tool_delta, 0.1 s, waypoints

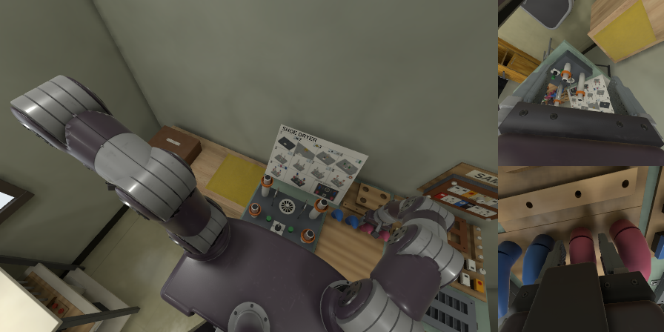R 560 952 253, 0 100 0, 89 0 -46, 56. L -297 639 309, 44 90 6, -14 1 99, 94. Base. Camera 991, 0 85 53, 100 0 0

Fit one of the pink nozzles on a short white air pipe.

R500500509500501500500 L501500500500500500500 B500500500
